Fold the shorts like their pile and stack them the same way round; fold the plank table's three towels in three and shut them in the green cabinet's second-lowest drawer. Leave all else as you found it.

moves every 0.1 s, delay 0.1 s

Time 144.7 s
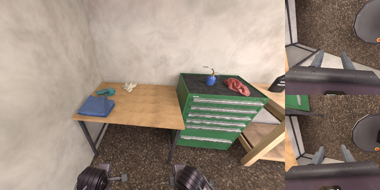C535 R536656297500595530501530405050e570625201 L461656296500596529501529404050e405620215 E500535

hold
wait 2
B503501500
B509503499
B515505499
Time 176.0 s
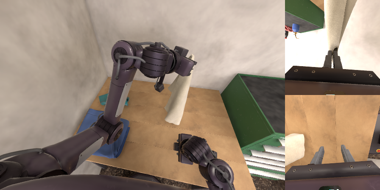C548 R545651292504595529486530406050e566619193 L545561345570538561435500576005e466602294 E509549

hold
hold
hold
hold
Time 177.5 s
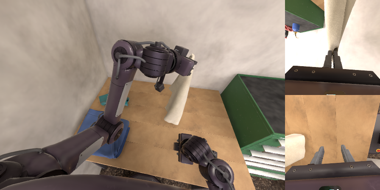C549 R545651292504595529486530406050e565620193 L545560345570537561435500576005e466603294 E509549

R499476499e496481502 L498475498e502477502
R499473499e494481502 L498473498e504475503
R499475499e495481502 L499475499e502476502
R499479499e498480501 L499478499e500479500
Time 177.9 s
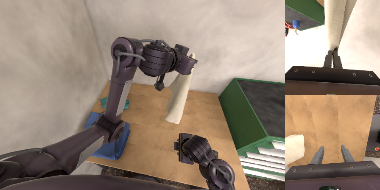C548 R545649292504595530486530406050e564621193 L545559345570537561435500576005e467602295 E509549

R499479500e499480501 L498477499e498479501
R499478499e499480502 L498476498e498478501
R499478499e499479501 L499477498e499479500
R499478499e499480501 L499478498e500480499
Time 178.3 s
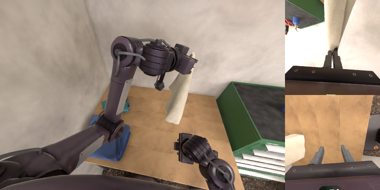C548 R545649292504595529486530406050e564621193 L545559345570537561435500576005e467602295 E509549

R499479499e500480501 L498479498e499481499
R499480499e501480501 L498480498e497482499
R499485499e504480501 L499483499e493485498
R499491499e504486501 L499490499e493491498
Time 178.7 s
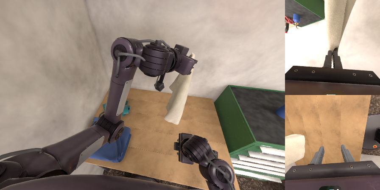C548 R545650292504595529486530406050e564621193 L545559345570537561435500576005e467602295 E509549

L498496498
hold
hold
hold
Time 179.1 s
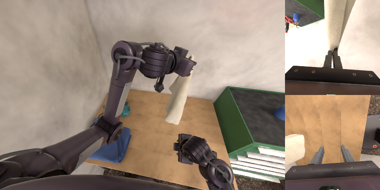C548 R545651292504595529486530405050e566619193 L545561345570538561435500576005e466602294 E509549

hold
hold
hold
hold
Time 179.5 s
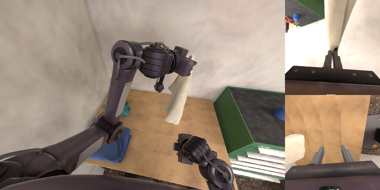C548 R545651292504595529486530406050e566619193 L545561345570538561435500576005e466602294 E509549

hold
hold
hold
hold
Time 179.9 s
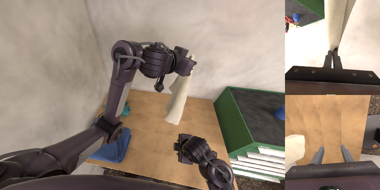C548 R545651292504595529486530406050e566619193 L545561345570538561435500576005e466602294 E509549

hold
hold
hold
hold
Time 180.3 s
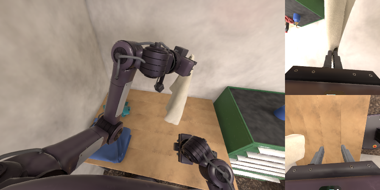C548 R545651292504595529486530406050e566619193 L545560345570538561435500576005e466602294 E509549

hold
hold
L497499499502501501500e490497507
L494499500503501503500e480491516
L491498500504501505500e467481525
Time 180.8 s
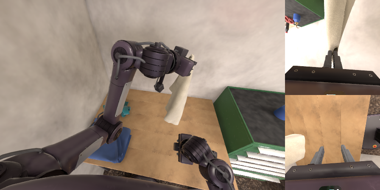C548 R545651292504595529486530406050e565619193 L545560345570537561435499576005e464602296 E509549

L489499501505502506500e456472529
L486501502505502508500e461473524
L484502502506502509500e472478515
L484501502507502510500e474478513
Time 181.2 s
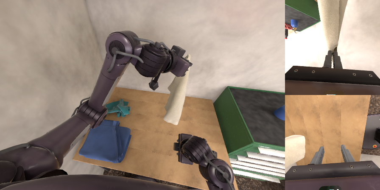C549 R546651292504595529486530406050e566619192 L541561346567540562437488577005e449592306 E509549

L484501502508503511500e473475511
L483500503508503511500e473475509
L483500503508502511500e476477507
L483501503508502511500e479479504
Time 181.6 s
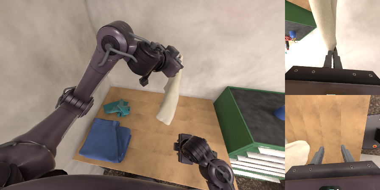C548 R545651292504595529486530406050e566619192 L534562348563543565443469576004e437581311 E509549

L484501503508503511500e479480502
L484501503508503511500e480482501
L483500503508502511500e483482500
L483500502508502511500e481480499
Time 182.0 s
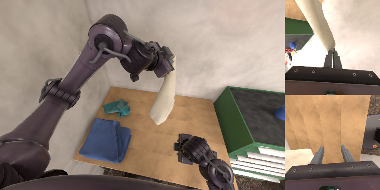C548 R546651292504595529486530405050e566619192 L527562350558545568453451573004e427572312 E509549

L484500502508502512500e480479500
L484500503508502512500e481481499
L484500503508502511500e482481496
L484500503508502511500e481482496
